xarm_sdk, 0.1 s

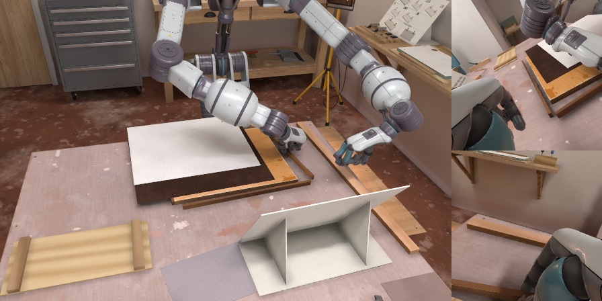R 597 112 785, -38 -1 -93, -1 100 -1, 0, tips 21 44 153, 24 69 155, 9 55 80. L 837 240 860, -6 -15 -99, -8 99 -14, 19, tips 24 -30 133, 25 -86 136, 9 -54 92. Base. Camera 1782 -453 1678, -79 20 -57, 24 97 2
right.set_servo_cartesian([597.3, 112.0, 785.4, -179.6, -22.3, -179.5])
right.set_gripper_position(0)
right.move_thumb(21.0, 44.5, 153.0)
right.move_index(24.4, 68.8, 155.2)
right.move_middle(8.7, 55.0, 79.5)
left.set_servo_cartesian([836.9, 240.3, 860.5, -171.9, -4.2, -176.2])
left.set_gripper_position(138)
left.move_thumb(23.9, -30.3, 133.2)
left.move_index(25.1, -85.8, 135.7)
left.move_middle(8.8, -54.4, 92.5)
base.move(0.0, 0.0, 0.0)

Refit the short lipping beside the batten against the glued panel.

right.set_servo_cartesian([595.2, 111.9, 784.9, -179.6, -22.3, -179.5])
right.move_thumb(22.3, 55.5, 149.8)
right.move_index(26.2, 56.3, 151.1)
right.move_middle(8.7, 55.0, 79.4)
left.set_gripper_position(142)
left.move_thumb(24.0, -29.5, 133.8)
left.move_index(24.9, -85.8, 135.6)
left.move_middle(8.8, -54.3, 91.8)
